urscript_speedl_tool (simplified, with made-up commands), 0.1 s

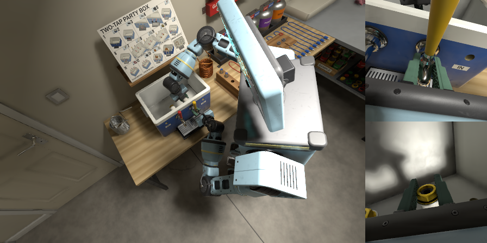R -136 933 669, 25 95 16, 80 -30 52, 30. L -66 916 558, -54 36 76, 82 2 57, 23. Base. Camera 1079, -14 87 46, 99 16 0

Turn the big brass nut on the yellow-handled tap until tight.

right: speedl(in_tool([-0.003, 0.007, -0.006, -0.58, 0.02, -0.02]), a=5)
right: rq_move(255)
left: speedl(in_tool([0.000, 0.000, 0.000, 0.00, 0.00, 0.00]), a=5)
left: rq_move(255)
set_base([0.000, 0.000, 0.00])
